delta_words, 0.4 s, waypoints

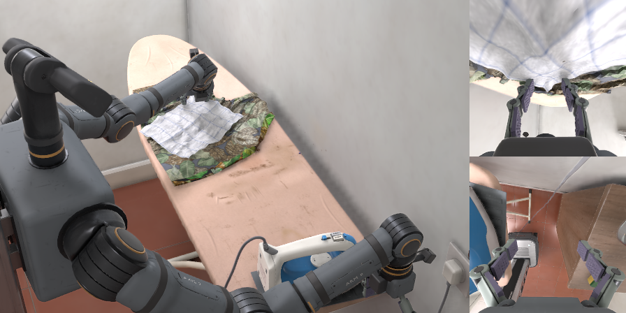R 307 1274 1030, 0 100 0, 49 0 -87, 106. L -117 1316 1855, -13 81 57, -98 0 -22, 54. Camera 1342, 0 64 77, 100 0 0

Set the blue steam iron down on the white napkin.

R right 0 tipaway 0 L right 11 up 67 near 28 tipnear 3 ccw 5 tipright 3
